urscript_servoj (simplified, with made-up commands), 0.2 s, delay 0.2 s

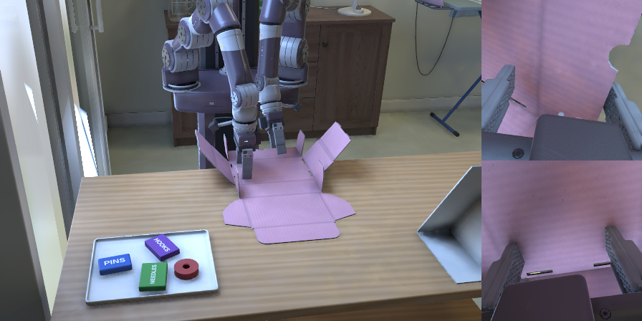R joints -22 50 -11 111 0 30 -69, 443 -32 775, 0 0 -100, 100 1 0, 87. L joints -34 -2 57 118 -126 26 67, 343 96 770, 49 10 -86, -87 6 -49, 94. Torso joints 586. Base. Camera 1811 -260 1514, -88 14 -46, 15 99 1
right: servoj([-0.3874, 0.8659, -0.1881, 1.9333, -0.0012, 0.5310, -1.1962])
right: rq_move(18)
left: servoj([-0.5884, -0.0299, 1.0008, 2.0653, -2.2002, 0.4584, 1.1682])
left: rq_move(0)
set_torso([0.586])
set_base([0.000, 0.000, 0.0000])

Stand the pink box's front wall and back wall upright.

right: servoj([-0.3857, 0.8827, -0.1821, 1.9275, -0.0068, 0.5214, -1.1926])
right: rq_move(16)
left: servoj([-0.5791, 0.1168, 0.5652, 2.2458, -1.8151, 0.3927, 0.7431])
set_base([0.000, 0.000, -0.0002])
